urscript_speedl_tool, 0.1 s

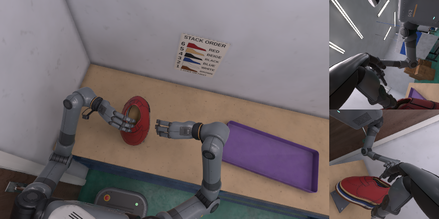R 92 845 276, -29 83 48, -96 -25 -14, 80, tips 17 -2 123, 28 95 125, 6 95 124, -17 95 121. L -89 883 310, 86 49 -12, -29 68 67, 80, tips 17 2 124, 28 -95 125, 6 -95 125, -17 -95 121. Camera 1221, 8 92 39, 100 -9 0

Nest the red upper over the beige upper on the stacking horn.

speedl(in_tool([0.000, 0.000, 0.000, 0.00, 0.00, 0.00]), a=5) # right
rq_move(42) # right
set_thumb([0.000, 0.000, 0.000]) # right
set_index([0.000, 0.000, 0.000]) # right
set_middle([0.000, 0.000, 0.000]) # right
set_ring([0.000, 0.000, 0.000]) # right
speedl(in_tool([-0.033, -0.015, -0.020, 0.45, 0.47, -0.32]), a=5) # left
rq_move(43) # left
set_thumb([0.000, 0.000, 0.000]) # left
set_index([0.000, 0.000, 0.000]) # left
set_middle([0.000, 0.000, 0.000]) # left
set_ring([0.000, 0.000, 0.000]) # left
